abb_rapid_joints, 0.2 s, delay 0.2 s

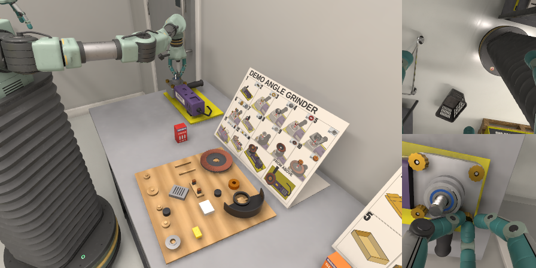R joints 79 46 -72 51 -139 113 119, 595 -466 104, 1 0 -100, 88 47 1, 5, tips 0 -14 148, 9 11 147, -5 1 144. L joints 115 48 -83 115 -113 133 -67, 391 229 337, 0 0 -100, 0 -100 0, 142, tips 0 82 147, 71 -41 147, -71 -41 147. Torso joints 401. Base. Camera -518 -955 663, 75 25 -61, 31 -95 0
T_ROB_R: MoveAbsJ [79.1,45.6,-72.2,50.9,-139.1,112.9,118.8], vmax, fine, tool0;
T_ROB_R: g_MoveTo 5.4;
T_ROB_R: Set_thumb [0.0,-13.6,148.0];
T_ROB_R: Set_index [8.6,10.5,147.2];
T_ROB_R: Set_middle [-4.9,0.9,143.9];
T_ROB_L: MoveAbsJ [114.6,48.2,-83.0,115.1,-112.6,133.0,-67.5], vmax, fine, tool0;
T_ROB_L: g_MoveTo 142.1;
T_ROB_L: Set_thumb [0.0,82.0,146.6];
T_ROB_L: Set_index [71.1,-41.0,146.5];
T_ROB_L: Set_middle [-71.1,-41.0,146.5];
Set_torso [400.8];
Set_base [0.0,0.0,0.0];

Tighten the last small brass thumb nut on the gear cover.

T_ROB_R: MoveAbsJ [81.3,46.2,-73.4,51.6,-139.6,115.6,119.4], vmax, fine, tool0;
T_ROB_R: g_MoveTo 17.8;
T_ROB_R: Set_thumb [0.0,-8.4,145.6];
T_ROB_R: Set_index [7.7,4.8,146.6];
T_ROB_R: Set_middle [-27.3,4.0,151.6];
T_ROB_L: MoveAbsJ [114.8,48.6,-82.7,115.7,-112.4,133.1,-67.2], vmax, fine, tool0;
Set_base [0.1,-0.1,0.0];
